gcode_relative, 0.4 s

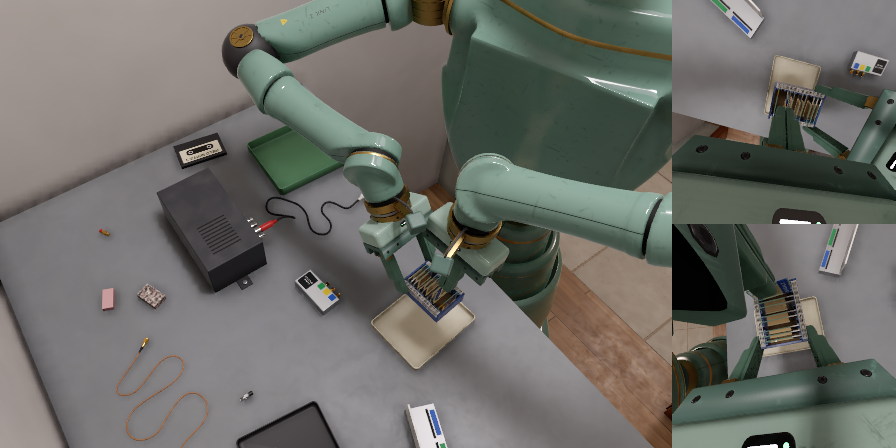R 391 -57 124, 14 53 -84, 97 -25 0, 59. L 402 0 168, 12 -3 -99, -26 -96 0, 0. Base. Camera 858 106 947, -47 -32 -82, -56 83 0

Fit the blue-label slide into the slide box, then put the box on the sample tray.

T1 G91 G1 X0.0 Y0.0 Z0.0 A0.0 B0.0 C0.0 S45.4
T2 G91 G1 X0.7 Y0.6 Z-2.9 A0.3 B-0.4 C0.5 S0.0
